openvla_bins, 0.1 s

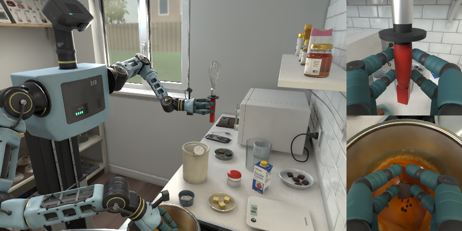R -10 347 690, 61 66 44, 29 32 -90, 4, tips 19 -10 130, 19 9 129, -19 16 131, -19 -16 131. L 189 -42 1135, 98 7 -21, -22 32 -92, 18, tips 19 16 130, 19 -19 130, -19 -18 131, -19 16 131. Base. Camera 650, -1 -94 -33

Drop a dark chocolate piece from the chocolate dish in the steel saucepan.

128 128 128 128 128 128 8 128 128 128 128 128 128 128 128 128 128 128 128 128 128 128 128 128 128 8 128 128 128 128 128 128 128 128 128 128 128 128 128 128 128
